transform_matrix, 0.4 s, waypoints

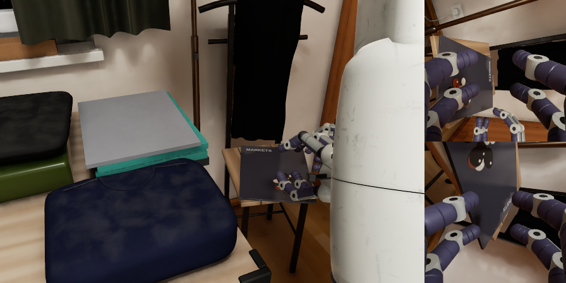R 733 195 533, 28 83 -48, 15 46 88, 49, tips 29 -37 235, 29 38 234, -29 38 234, -29 -38 234. L 479 345 673, 79 51 -34, 43 -6 90, 52, tips 30 38 235, 29 -39 235, -29 -39 235, -29 38 234. Camera -339 551 1238, 85 2 -52, 3 -100 0
right matrix: -0.948 0.151 0.281 0.733 0.319 0.457 0.830 0.195 -0.003 0.876 -0.482 0.533; gripper: 0.049; thumb: 0.029 -0.037 0.235; index: 0.029 0.038 0.234; middle: -0.029 0.038 0.234; ring: -0.029 -0.038 0.234
left matrix: -0.438 0.429 0.790 0.479 0.860 -0.057 0.508 0.345 0.262 0.902 -0.344 0.673; gripper: 0.052; thumb: 0.030 0.038 0.235; index: 0.029 -0.039 0.235; middle: -0.029 -0.039 0.235; ring: -0.029 0.038 0.234

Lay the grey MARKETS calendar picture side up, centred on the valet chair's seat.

right matrix: -0.919 0.193 0.343 0.735 0.394 0.456 0.798 0.209 -0.002 0.869 -0.495 0.612; gripper: 0.050; thumb: 0.029 -0.038 0.235; index: 0.029 0.037 0.234; middle: -0.029 0.037 0.235; ring: -0.029 -0.039 0.234
left matrix: -0.440 0.429 0.789 0.479 0.859 -0.056 0.509 0.345 0.262 0.902 -0.344 0.673; index: 0.029 -0.040 0.235; ring: -0.029 0.038 0.235
